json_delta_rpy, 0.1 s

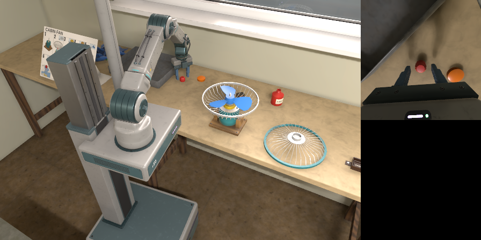R -2 638 801, -1 -1 -100, 70 72 -1, 54. Base. Camera 583 -695 1753, -31 68 -66, 92 38 -5

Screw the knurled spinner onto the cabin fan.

{"arm": {"position": {"x": -0.1, "y": 0.3, "z": -2.4}}}
